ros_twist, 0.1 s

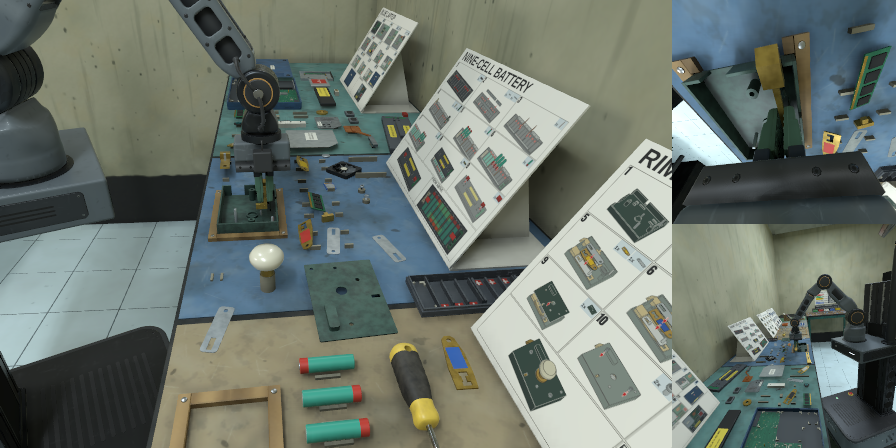R 429 -205 841, -1 -5 -100, 92 -38 1, 5. Base. Camera 135 -906 1225, 47 72 -51, 85 -52 4

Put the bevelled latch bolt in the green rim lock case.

twist: {linear: {x: 0.000, y: 0.000, z: -0.008}, angular: {x: 0.00, y: 0.00, z: 0.00}}
gripper: {position: 0.000}
cmd_vel: {linear: {x: 0.000, y: 0.000}, angular: {z: 0.00}}
